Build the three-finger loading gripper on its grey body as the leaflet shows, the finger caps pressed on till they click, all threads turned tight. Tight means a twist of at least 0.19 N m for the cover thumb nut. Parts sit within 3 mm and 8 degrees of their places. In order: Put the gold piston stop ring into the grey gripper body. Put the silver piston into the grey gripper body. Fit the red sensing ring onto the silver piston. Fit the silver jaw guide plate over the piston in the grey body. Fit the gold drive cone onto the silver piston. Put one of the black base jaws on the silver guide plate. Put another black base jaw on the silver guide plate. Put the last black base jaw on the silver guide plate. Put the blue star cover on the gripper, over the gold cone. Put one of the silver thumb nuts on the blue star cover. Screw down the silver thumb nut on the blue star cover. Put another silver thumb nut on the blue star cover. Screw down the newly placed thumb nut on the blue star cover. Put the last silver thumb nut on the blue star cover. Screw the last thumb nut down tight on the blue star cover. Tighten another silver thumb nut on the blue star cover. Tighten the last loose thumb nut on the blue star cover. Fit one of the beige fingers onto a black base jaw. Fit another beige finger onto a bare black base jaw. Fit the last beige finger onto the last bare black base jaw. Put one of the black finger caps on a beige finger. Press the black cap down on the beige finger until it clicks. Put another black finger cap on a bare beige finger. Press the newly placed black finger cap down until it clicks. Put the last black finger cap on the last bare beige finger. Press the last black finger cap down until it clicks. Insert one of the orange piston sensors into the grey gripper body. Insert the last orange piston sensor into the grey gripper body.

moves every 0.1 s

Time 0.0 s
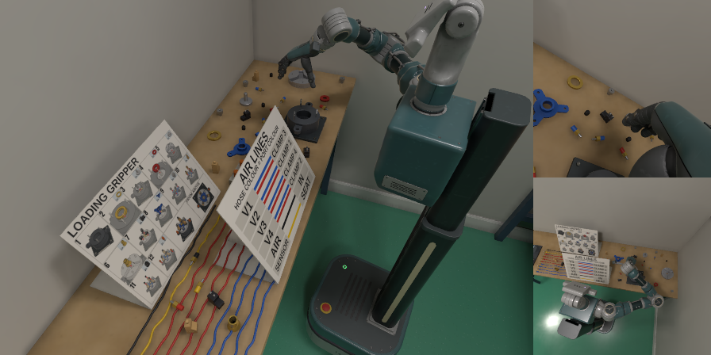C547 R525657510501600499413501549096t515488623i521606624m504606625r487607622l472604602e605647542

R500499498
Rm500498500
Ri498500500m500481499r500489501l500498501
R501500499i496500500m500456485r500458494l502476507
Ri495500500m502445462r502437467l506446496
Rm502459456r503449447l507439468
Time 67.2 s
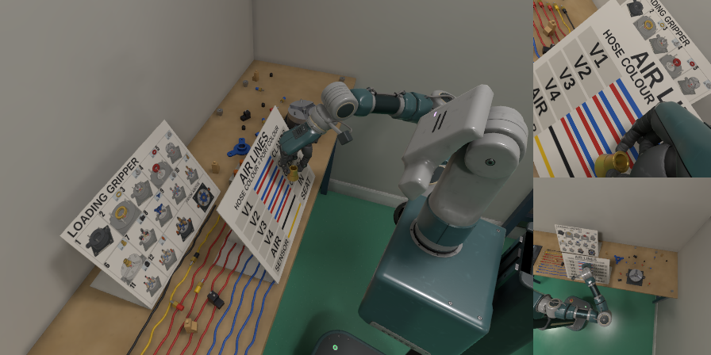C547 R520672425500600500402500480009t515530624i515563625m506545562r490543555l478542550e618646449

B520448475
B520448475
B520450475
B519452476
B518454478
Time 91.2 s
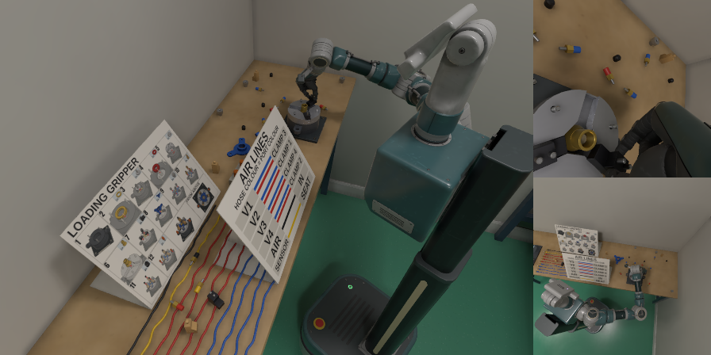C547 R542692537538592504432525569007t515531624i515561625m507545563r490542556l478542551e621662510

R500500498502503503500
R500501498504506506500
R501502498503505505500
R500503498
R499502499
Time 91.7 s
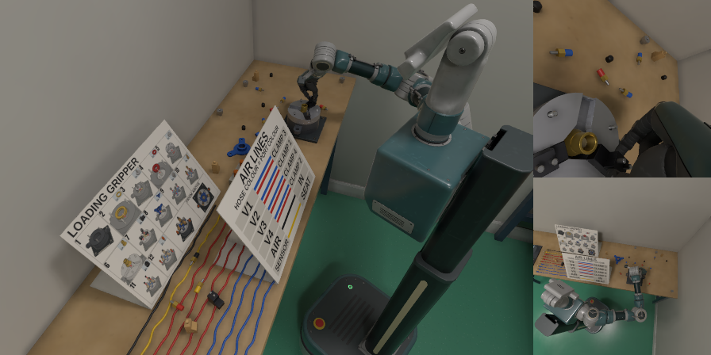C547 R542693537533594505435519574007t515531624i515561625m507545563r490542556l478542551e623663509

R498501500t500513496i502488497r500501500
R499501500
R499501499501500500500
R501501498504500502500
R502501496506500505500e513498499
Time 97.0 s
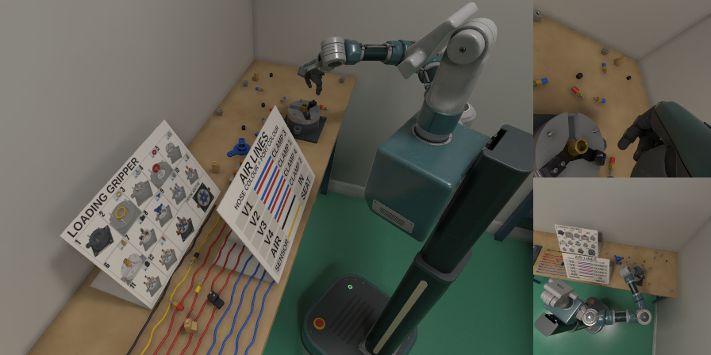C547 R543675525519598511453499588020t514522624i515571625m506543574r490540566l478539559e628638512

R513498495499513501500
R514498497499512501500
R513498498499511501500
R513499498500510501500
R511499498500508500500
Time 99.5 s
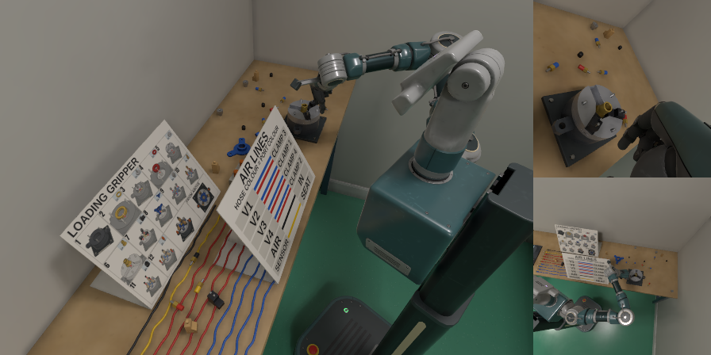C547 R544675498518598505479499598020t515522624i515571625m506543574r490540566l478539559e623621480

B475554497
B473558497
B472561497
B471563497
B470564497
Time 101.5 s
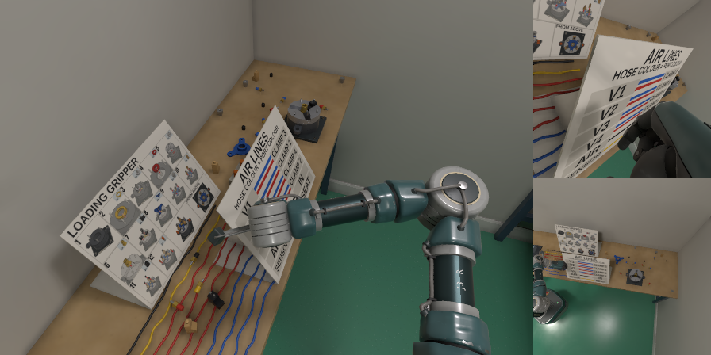C547 R501675369518598504484499599020t515522624i515571625m506543574r490540566l478539559e580622351

B489524499
B492518499
B494513499
B497507500
hold
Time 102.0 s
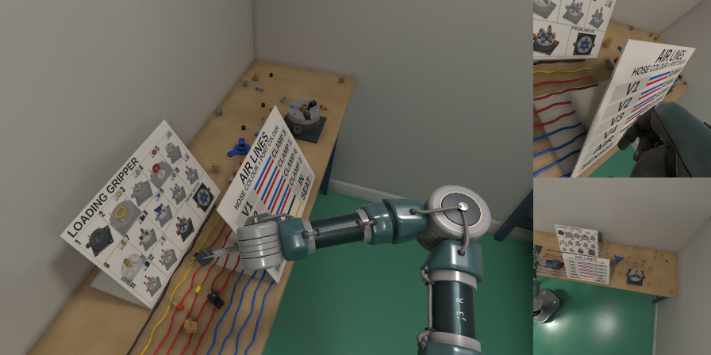C547 R498675360518598504484499599020t515522624i515571625m506543574r490540566l478539559e576622341

hold
hold
hold
hold
R487503486500505501500
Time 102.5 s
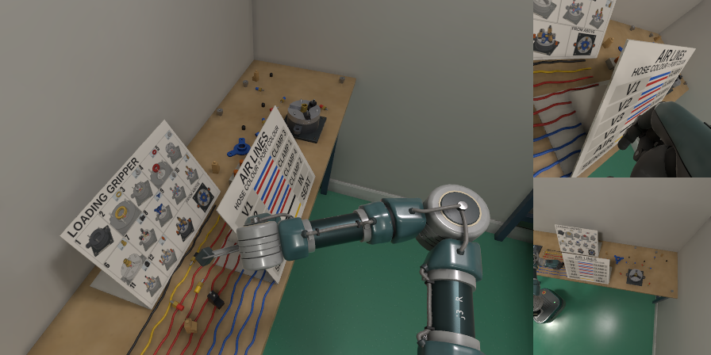C547 R498675360518598504484499599020t515522624i515571625m506543574r490540566l478539559e576621341

R475509476500511503500
R469518478500520505500
R470525486500528506500e449505506
R471530490500533506500e448509504
R471532490501534507500e446505499
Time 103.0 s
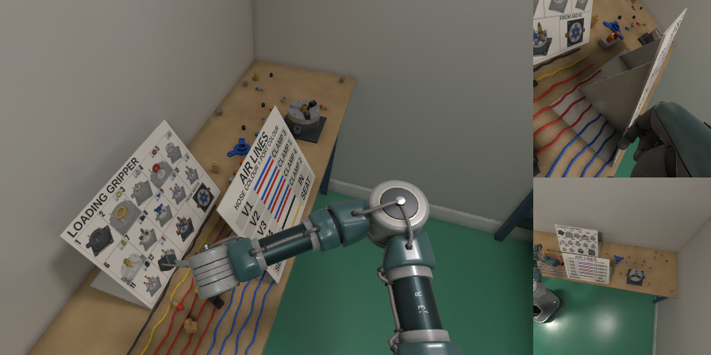C547 R484684352511599499518499598020t515522624i515571625m506543574r490540566l478539559e551623345

R472533490502533507500e449500495
R474532491503530506500e452506493
R481530493502522504500e466514495
R488526495502513503500
R495514497501506502500
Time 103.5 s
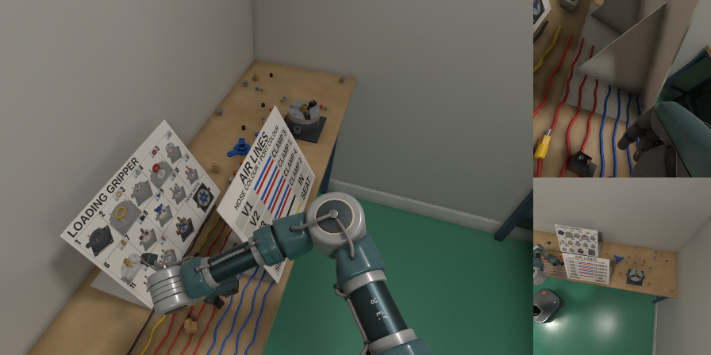C547 R470703348500600500566500575020t515522624i515571625m506543574r490540566l478539559e530627342

R499504498
R500500498500500500500
hold
R499500500500499500500
R493507506500495500500
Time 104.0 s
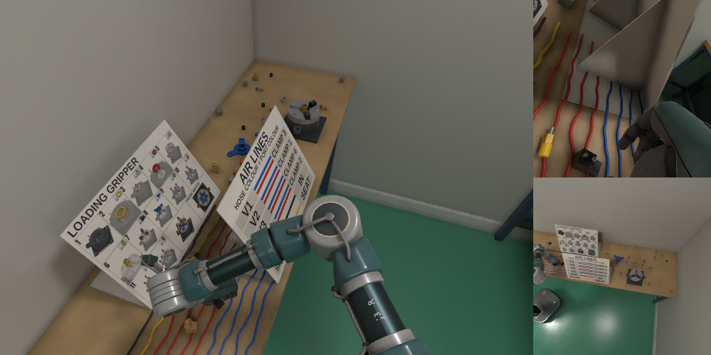C547 R470704348500600500567500575020t515522624i515571625m506543574r490540566l478539559e529628342

R488516511500492499500
R491521508500494499500
R497521502t500503500i500498500
R500515499t500505500i500495500
R501509498t500505500
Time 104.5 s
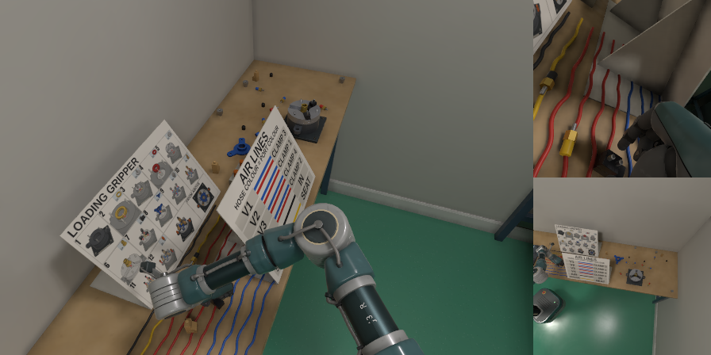C547 R466713351501600500561500580018t515524624i515570625m506543574r490540566l478539559e526634341

R500504498t500505500i500495500
R500502499t500504500i500495500
Rt500504500i500495500
Rt500504500i500495500
Rt500499500i500495500
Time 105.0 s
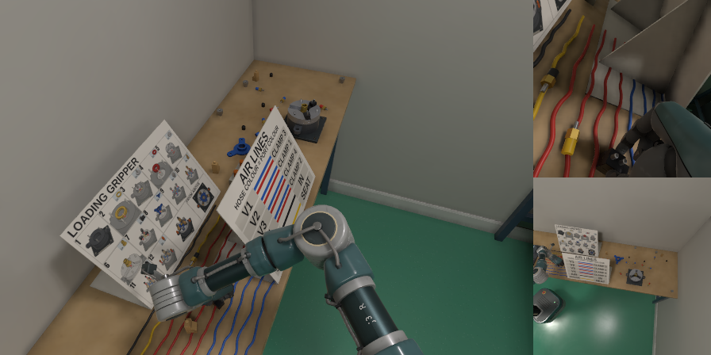C547 R466715351501600500561500580008t515530625i515563626m506543574r490540566l478539559e526635342

Rt500502499i500497499
R500499498t501507498i501494498m500500499r500500499l501500499
R500493498t502513497i502491497m500500497r500500497l501500497
R501485498t501513497i501490497
R511474498500499501500i502489497m500500497r500500497e517484504
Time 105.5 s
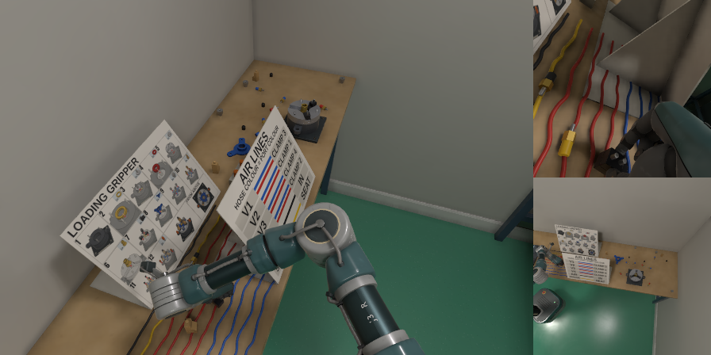C547 R467711351500600500560500580006t515531624i515562625m506544571r490540563l479539557e527633342

R523466497499497502500m500500497r500500497l501500498e530476506
R538462497497495502500m500500497l501500498
R548462496496494502500m500500497r500500497l500500498
R553464495496494502500m500500497l500500498
R553465495495494502500m500500497r500501497l500500498
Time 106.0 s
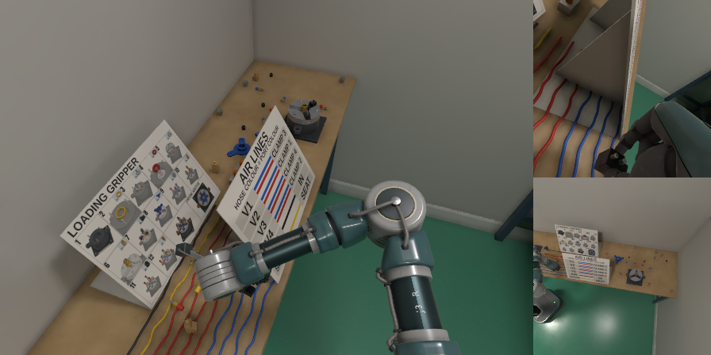C547 R490692349496600494552507585006t515531624i516562626m506544567r490540559l479540554e554622345

R551467495495494502500
R547470496496494501500t502511497m500500497r500501498l500501498
R538476496497495500500e548500487
R526483497498497500500
R513491498m500501499r499501499l500501499
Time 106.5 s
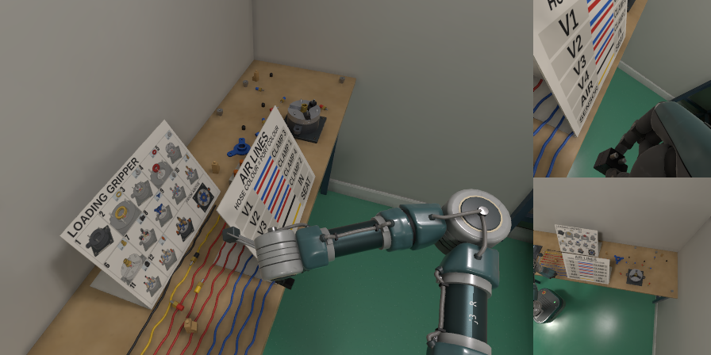C547 R510679348494599488545514588006t515531624i516562626m507544563r490541557l478541552e583622339

R504496498499500500500
hold
R499499499
hold
B501498500
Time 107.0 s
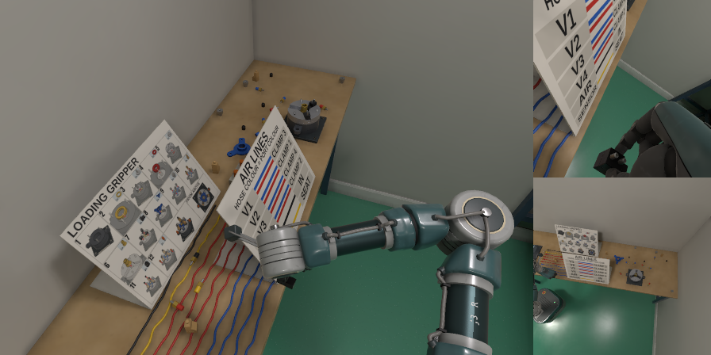C547 R510679348494599487545515588006t515531624i516562626m507545563r490542556l478541551e584622339

B504494500
B507489500
B510485500
B513480501
B516476501
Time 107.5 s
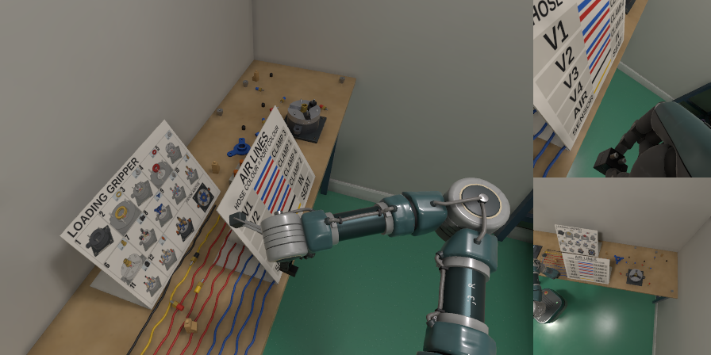C547 R512679357494599487545515588006t515531624i516562626m507545563r490542556l478541551e586622346

B518473501
B520470500
R500499498 B522466500
B525463501
B527460501
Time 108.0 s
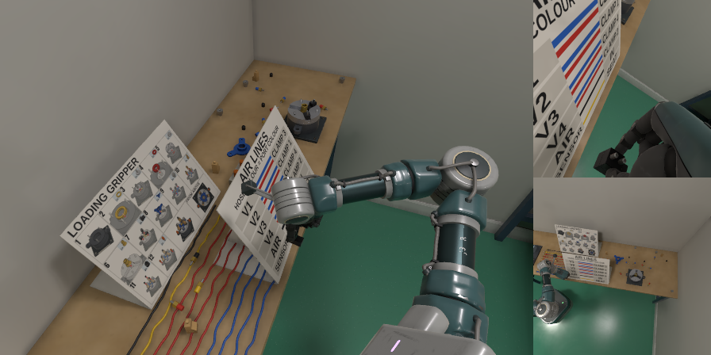C547 R517679378494599487544515588006t515531624i516562626m507545563r490542556l478541551e591622366

B529457501
B530454501
B531452501
B532450501
B534449501
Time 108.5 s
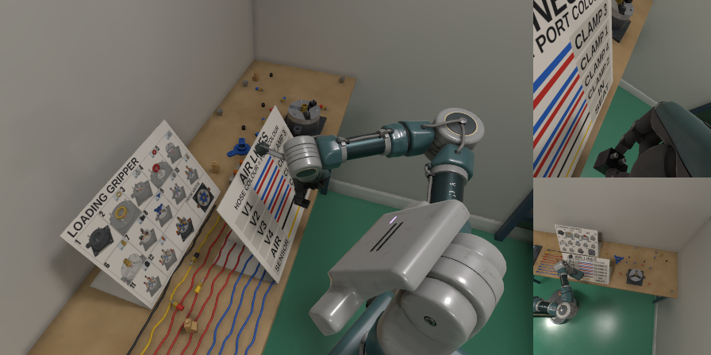C547 R524679407494599487544515589006t515531624i516562626m507545563r490542556l478541551e597622396

B535447502
B536447502
B536446501
B536446501
B535446501
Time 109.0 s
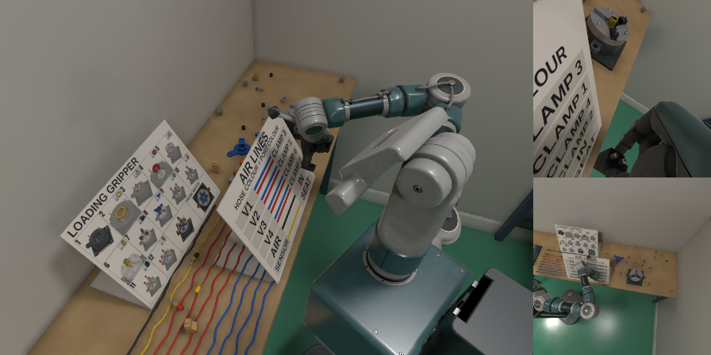C547 R530679438495599486544515589006t515531624i516562626m507545563r490542556l478541551e605622430

B535447501
B535448501
B534449501
B533450501
B531452501
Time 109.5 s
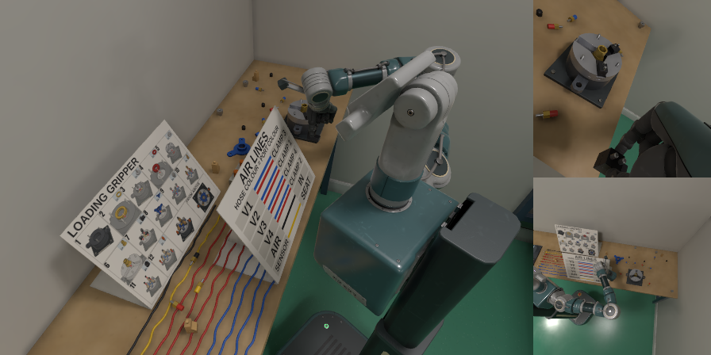C547 R538679474495599486543515589006t515531624i516562626m507545563r490542556l478541551e612622463

B530454501
B528457501
B527460501
B525463501
B523466501
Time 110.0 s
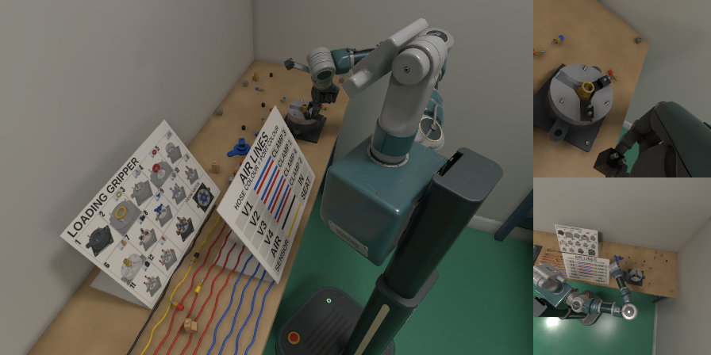C547 R543679500495599486543515589006t515531624i516562626m507545563r490542556l478541551e617622490

B520470501
B517473501
B515477501
B512481500
B510486500
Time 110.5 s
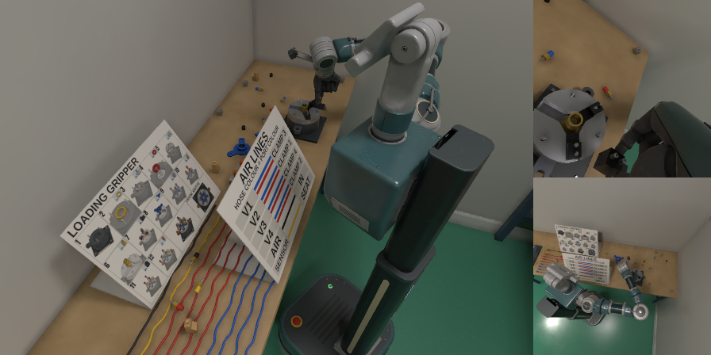C547 R547679515495599486543515589006t515531624i516562626m507545563r490542556l478541551e620622506

B507490500
B504494500
hold
hold
Rt503511497i501488496r500501499
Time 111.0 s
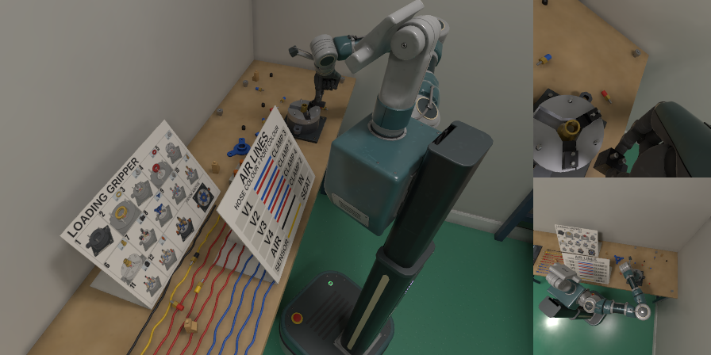C547 R547679517495599486543515589006t515531624i516562626m507545563r490542556l478541551e621622510

hold
hold
R498498514499498501500
R493497527499497501500
R478498532498496501500
